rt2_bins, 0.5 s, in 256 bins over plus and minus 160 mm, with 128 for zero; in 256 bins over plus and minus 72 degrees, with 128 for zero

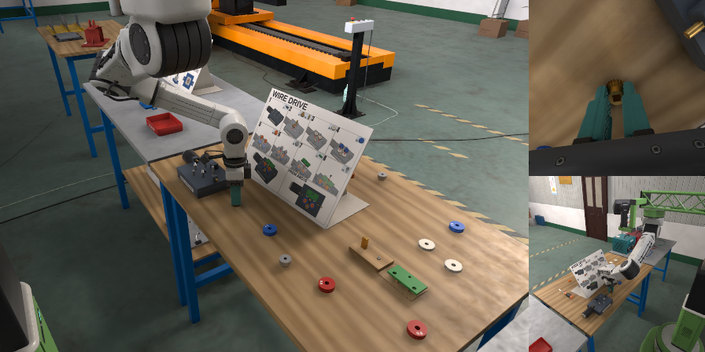R 545 198 22, -1 0 -100, 51 86 0, 18. Base. Camera 94 -662 695, 46 72 -52, 84 -54 0

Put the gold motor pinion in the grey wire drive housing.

0 127 129 137 128 128 123 255 128 128 128
